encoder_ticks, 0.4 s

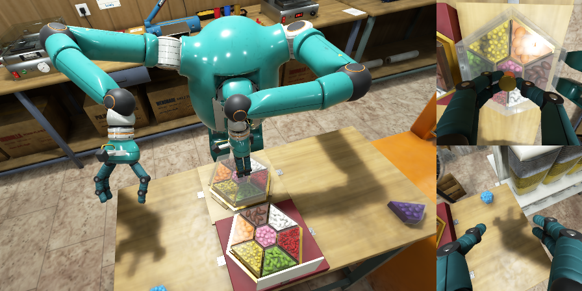R joints 132 92 -121 122 -115 56 -13, 528 -353 195, 63 -14 -76, -21 -98 0, 80, tips 0 -49 146, 12 48 147, -12 48 147. L joints 101 31 -76 100 -91 87 -80, 406 -35 89, 5 0 -100, -99 -16 -5, 16, tips 0 16 144, 12 -17 146, -12 -16 146. Torso joints 467. Camera 858 -94 683, -69 0 -72, 9 99 -9
3546,3096,671,3436,744,2686,1901,80,0,-49,146,12,48,147,-12,48,147,3201,2403,1188,3190,1017,3038,1136,16,0,16,144,12,-17,146,-12,-16,146,467

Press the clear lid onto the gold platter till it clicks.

3542,3093,669,3435,743,2683,1903,80,0,-48,146,12,48,147,-12,48,147,3197,2402,1186,3189,1014,3035,1134,2,0,10,142,12,-12,145,-12,-12,145,468
